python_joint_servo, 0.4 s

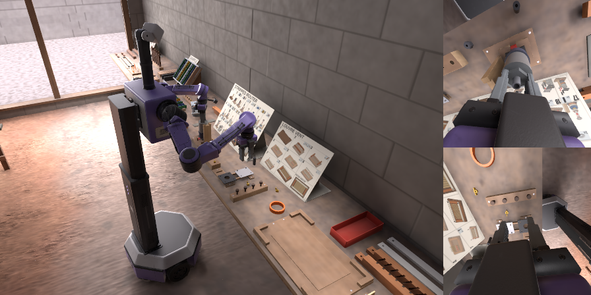R joints 135 116 58 121 27 138 -129, 330 -499 253, 0 0 -100, -100 9 0, 41. L joints 59 40 113 114 -66 -125 -108, 436 117 179, 0 0 -100, 63 78 0, 36. Torso joints 813. Base. Camera -500 -1548 1131, 46 71 -52, 84 -55 -1
right.servo_j([2.359, 2.018, 1.017, 2.105, 0.468, 2.408, -2.249])
right.gripper.move(0.041)
left.servo_j([1.032, 0.697, 1.971, 1.983, -1.158, -2.190, -1.881])
left.gripper.move(0.036)
torso.move(0.813)
base.move(0.000, 0.000, 0.000)

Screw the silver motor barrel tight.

left.servo_j([1.034, 0.698, 1.969, 1.982, -1.159, -2.187, -1.867])
left.gripper.move(0.052)
